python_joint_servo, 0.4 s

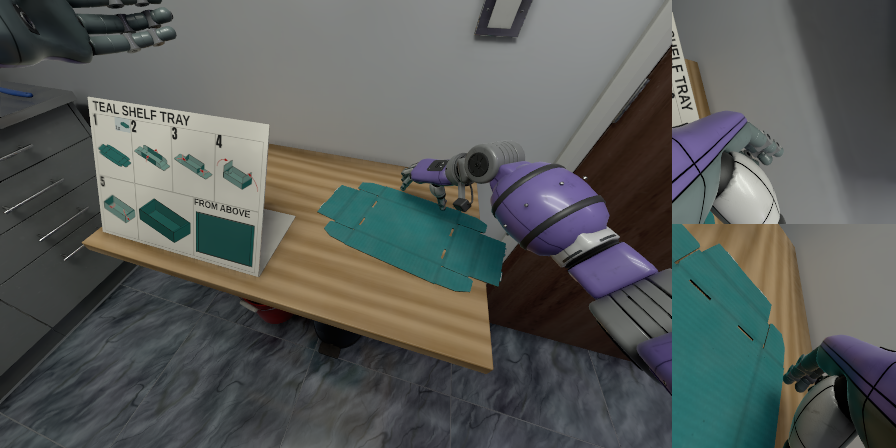R joints 79 34 -42 71 56 -52 -36, 695 -220 45, 33 -18 -93, 66 75 8, 94, tips 15 -8 124, 21 101 126, 4 102 126, -12 102 122. L joints 67 49 3 132 63 -67 129, 512 182 455, 46 -88 12, -85 -39 35, 96, tips 15 12 123, 21 -106 124, 4 -106 125, -13 -107 122. Torso joints 395. Base. Head 0 46. Camera 178 0 476, 69 0 -72, 0 -100 0
right.servo_j([1.384, 0.590, -0.737, 1.232, 0.980, -0.899, -0.629])
right.gripper.move(0.094)
right.move_thumb(0.015, -0.008, 0.124)
right.move_index(0.021, 0.101, 0.126)
right.move_middle(0.004, 0.102, 0.126)
right.move_ring(-0.012, 0.102, 0.122)
left.servo_j([1.173, 0.863, 0.050, 2.298, 1.092, -1.167, 2.247])
left.gripper.move(0.096)
left.move_thumb(0.015, 0.012, 0.123)
left.move_index(0.021, -0.106, 0.124)
left.move_middle(0.004, -0.106, 0.125)
left.move_ring(-0.013, -0.107, 0.122)
torso.move(0.395)
base.move(0.000, 0.000, 0.000)
head.move(0.000, 0.803)

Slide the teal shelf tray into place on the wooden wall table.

right.servo_j([1.547, 0.353, -0.800, 0.790, 1.029, -0.723, -1.062])
right.gripper.move(0.096)
right.move_thumb(0.015, -0.012, 0.123)
right.move_index(0.021, 0.105, 0.125)
right.move_middle(0.004, 0.106, 0.126)
right.move_ring(-0.012, 0.106, 0.122)
left.servo_j([1.173, 0.862, 0.050, 2.299, 1.092, -1.167, 2.247])
